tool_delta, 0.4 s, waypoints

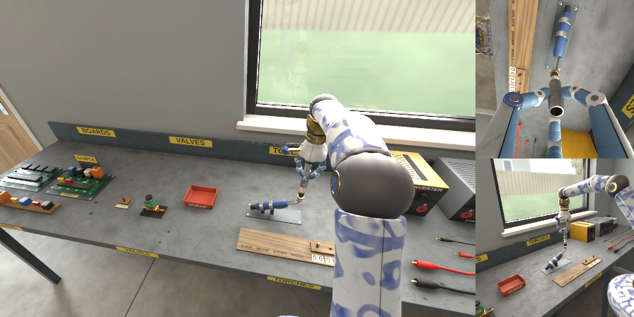R 240 475 526, 2 100 1, 46 -2 89, 18, tips 0 -16 146, 16 9 146, -15 8 146. Base. Camera 710, 0 60 80, 100 0 0

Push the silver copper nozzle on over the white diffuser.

R500499511500500500503t500527483i466481472m535480471 B500500500
